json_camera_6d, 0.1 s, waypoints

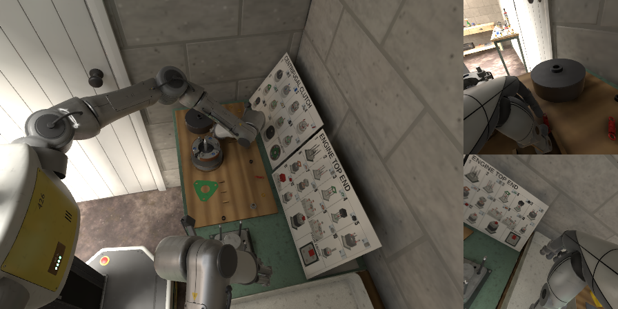R 14 282 695, -2 58 82, 100 -4 6, 104, tips 9 -10 133, 25 112 135, 7 113 135, -11 113 131. L -45 -97 1318, -8 18 98, 99 -7 9, 5, tips 17 -35 122, 19 -67 124, 7 -47 80, -11 -44 72. Base. Camera 1041, 2 -57 -82
{"right": {"position": [0.014, 0.282, 0.695], "rotation": [-0.069, -0.816, 0.574, 0.997, -0.042, 0.060], "gripper": 0.104, "thumb": [0.009, -0.010, 0.133], "index": [0.025, 0.112, 0.135], "middle": [0.007, 0.113, 0.135], "ring": [-0.011, 0.113, 0.131]}, "left": {"position": [-0.045, -0.097, 1.318], "rotation": [-0.080, -0.982, 0.170, 0.994, -0.065, 0.092], "gripper": 0.005, "thumb": [0.017, -0.035, 0.122], "index": [0.019, -0.067, 0.124], "middle": [0.007, -0.047, 0.080], "ring": [-0.011, -0.044, 0.072]}, "base": [0.000, 0.000, 0.000]}

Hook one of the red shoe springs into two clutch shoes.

{"right": {"position": [0.014, 0.282, 0.694], "rotation": [-0.068, -0.817, 0.573, 0.997, -0.042, 0.059], "gripper": 0.104, "thumb": [0.009, -0.010, 0.133], "index": [0.025, 0.112, 0.135], "middle": [0.007, 0.113, 0.135], "ring": [-0.011, 0.113, 0.131]}, "left": {"position": [-0.045, -0.098, 1.316], "rotation": [-0.074, -0.983, 0.168, 0.995, -0.060, 0.084], "gripper": 0.010, "thumb": [0.016, -0.031, 0.122], "index": [0.018, -0.070, 0.124], "middle": [0.007, -0.047, 0.080], "ring": [-0.011, -0.044, 0.072]}, "base": [0.000, 0.000, -0.001]}
